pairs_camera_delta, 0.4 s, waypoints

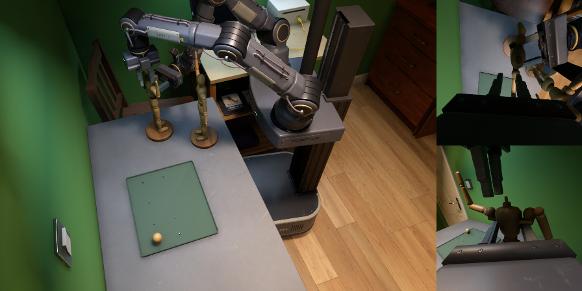R -256 -217 1275, -63 59 -51, -78 -47 41, 47. L -255 -231 1194, 1 64 77, 89 -36 29, 28. Base. Camera 1088, -1 -64 -77

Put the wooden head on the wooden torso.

R: position x=+0 y=+1 z=+1 rotation rx=+0.2 ry=+0.1 rz=-0.1 grip=-10 | L: position x=+3 y=-27 z=-80 grip=+22 | base forward=+0 left=+0 turn_left=+0.0
